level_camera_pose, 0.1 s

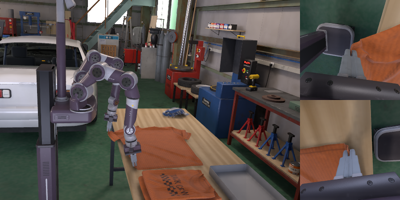R -35 801 1470, 18 98 4, -96 18 -23, 3. L -254 794 1947, -13 99 -4, 98 13 15, 3. Base. Camera 1654, 2 27 96, 100 -7 0
R491700617518598504404518477003 L437698737487599496598513515003 B500500500

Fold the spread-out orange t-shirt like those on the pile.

R492700618518598504404518477000 L437699737487599496598514515001
